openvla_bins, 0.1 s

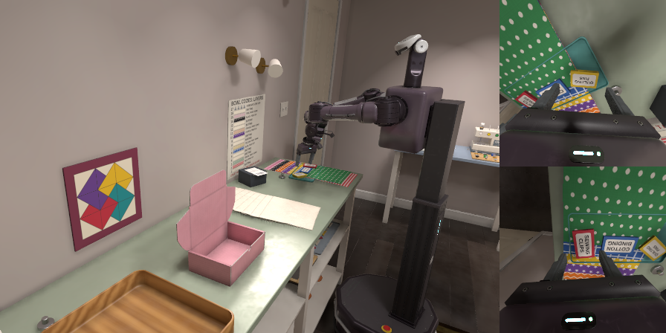R 411 -84 2159, -15 92 35, -30 29 -91, 62. L 318 -21 1972, -12 88 46, -86 13 -49, 89. Base. Camera 1517, 4 -95 -32

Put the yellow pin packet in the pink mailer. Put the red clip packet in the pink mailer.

125 139 131 127 129 126 143 125 138 134 125 128 126 199 128 128 128
